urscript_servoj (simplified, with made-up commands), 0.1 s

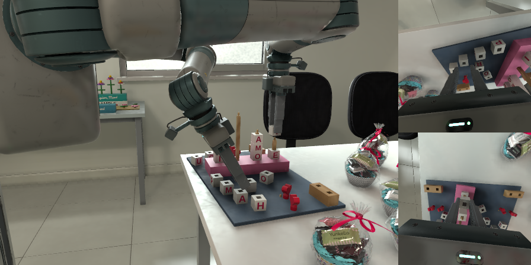R joints 95 8 -101 71 -82 83 82, 686 14 930, 0 -1 -100, -33 -94 1, 28. L joints 90 -1 -112 126 48 -85 115, 449 -111 854, 47 -17 -86, 34 94 0, 36. Torso joints 686. Base. Camera 20 -628 1151, 49 83 -26, 86 -51 0
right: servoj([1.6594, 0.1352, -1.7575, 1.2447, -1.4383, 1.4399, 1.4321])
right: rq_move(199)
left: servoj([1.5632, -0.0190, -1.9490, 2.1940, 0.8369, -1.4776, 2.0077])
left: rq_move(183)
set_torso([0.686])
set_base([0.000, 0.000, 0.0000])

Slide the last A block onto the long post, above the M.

right: servoj([1.6545, 0.1350, -1.7571, 1.2364, -1.4350, 1.4401, 1.4285])
right: rq_move(253)
left: servoj([1.5584, -0.0195, -1.9540, 2.1918, 0.8305, -1.4766, 2.0088])
